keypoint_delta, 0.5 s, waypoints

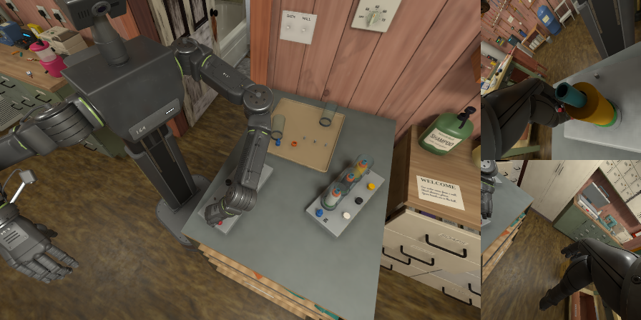R -405 477 112, 0 100 0, 75 0 -67, 81, tips 13 -10 103, 18 89 104, 3 90 105, -11 90 102, -24 88 86. L -105 729 268, 6 100 -6, 100 -6 -3, 4, tips 13 -30 105, 20 -45 104, 5 -48 105, -8 -36 47, -18 -35 43. Base. Camera 1651, -3 81 58, 100 4 0

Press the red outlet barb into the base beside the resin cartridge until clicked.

R503500498499500501499501501t500500500 L498500499497500501506500500t500501500i500500500m500500500r500500500l500500500 B500500500
